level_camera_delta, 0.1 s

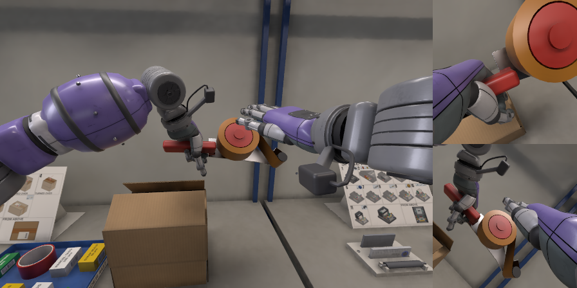R 98 101 321, -8 74 67, -32 -66 69, 29, tips 55 104 74, 27 144 97, 5 153 102, -18 145 98. L -34 174 412, 28 95 -14, 3 -15 -99, 0, tips 15 -34 124, 18 -35 94, 6 -37 67, -10 -35 61. Base. Head 8 14. Camera 547, 0 25 97, 100 0 0

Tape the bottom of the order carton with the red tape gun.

R442511494499494496501t500500500i500499500m500500500r500500499 L499460529515512520500t503484497i498508491m501497495r500497495 B500500500
